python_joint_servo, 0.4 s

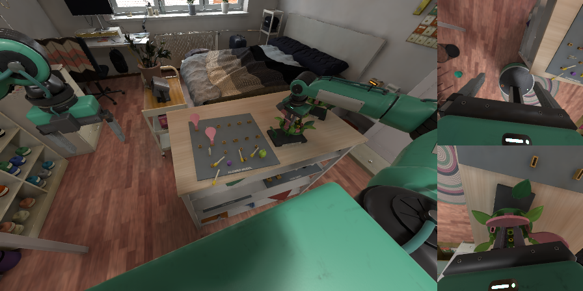R joints 82 80 -87 101 77 -87 -82, 528 -558 969, 3 -19 -98, 97 24 -2, 14. L joints 103 46 -84 115 -75 100 -109, 502 192 1143, 0 0 -100, 0 -100 0, 110. Torso joints 654. Base. Camera 136 -20 1444, 60 -24 -76, -36 -93 1
right.servo_j([1.437, 1.393, -1.526, 1.762, 1.347, -1.519, -1.434])
right.gripper.move(0.014)
left.servo_j([1.805, 0.797, -1.465, 2.010, -1.312, 1.748, -1.897])
left.gripper.move(0.110)
torso.move(0.654)
base.move(0.000, 0.000, 0.000)

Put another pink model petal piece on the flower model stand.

right.servo_j([1.423, 1.392, -1.531, 1.761, 1.340, -1.501, -1.429])
right.gripper.move(0.009)
